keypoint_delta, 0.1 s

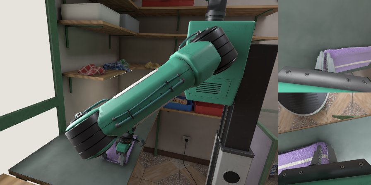R -54 569 664, -6 100 -2, -28 -4 -96, 17. L -158 568 697, 32 92 23, 26 -31 91, 6. Base. Camera 1387, 1 28 96, 100 -5 0

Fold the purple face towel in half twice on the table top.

R504507515493500474495495483 L502503502499502496501499504 B500500500
